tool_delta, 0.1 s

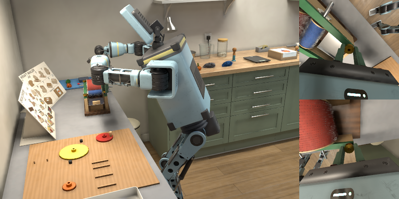R -389 643 2182, 0 100 0, -34 0 94, 29. L -320 644 1870, -1 100 0, 70 0 -71, 27. Base. Camera 1620, -1 36 93, 100 4 0

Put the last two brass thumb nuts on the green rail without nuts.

R500500504500500500472 L500500504500500500474 B500500500
